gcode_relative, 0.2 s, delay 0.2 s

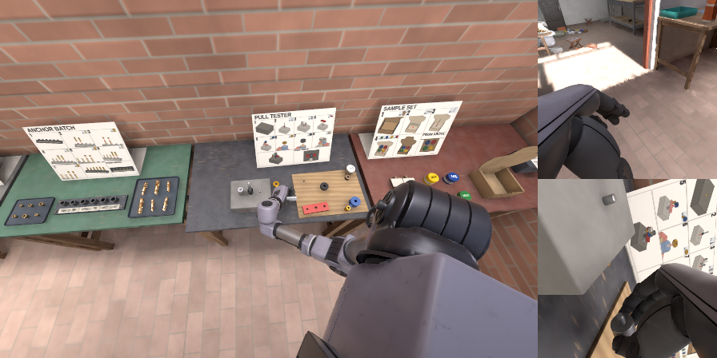R 290 -399 853, -51 -38 -77, 60 -80 0, 20, tips 15 31 124, 22 66 126, 5 67 126, -12 59 122, -31 61 109. L 231 327 981, 50 12 -86, 35 -94 7, 96, tips 15 12 123, 26 -105 124, 5 -106 125, -16 -106 122, -40 -102 103. Base. Head -59 63. Camera 192 -54 1748, 23 -39 -89, -86 -51 0

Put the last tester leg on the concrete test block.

T1 G91 G1 X11.9 Y2.4 Z5.5 A1.0 B-6.3 C-1.4 S5.5
